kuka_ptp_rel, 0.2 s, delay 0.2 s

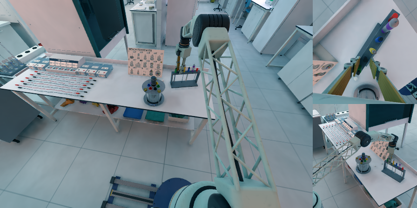R joints -9 67 48 0 65 58, 1077 170 188, 0 0 -100, -76 -66 0, 42. Torso joints 241. Base. Camera 55 224 865, 62 11 -78, 18 -98 0

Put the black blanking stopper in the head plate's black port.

GRIP(0.0)
